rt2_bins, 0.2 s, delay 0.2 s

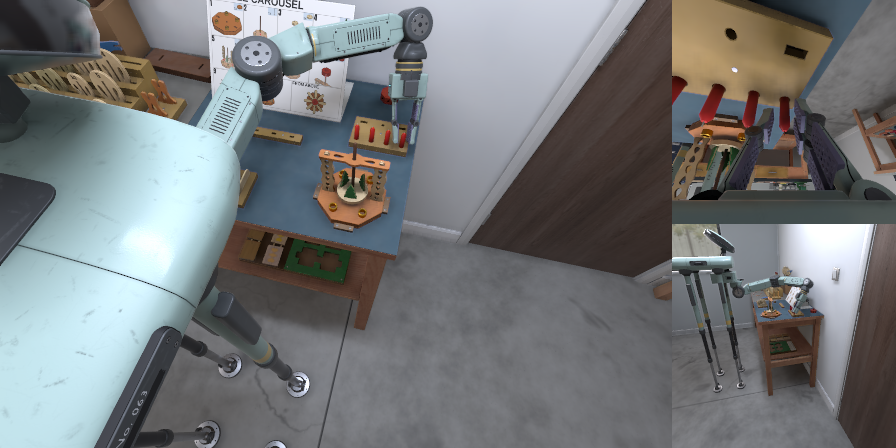R 677 -344 904, -51 -14 -85, 26 -97 0, 26. Base. Camera 11 -328 1541, 50 12 -86, 24 -97 0

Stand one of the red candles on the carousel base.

0 128 128 128 128 128 128 200 128 128 128
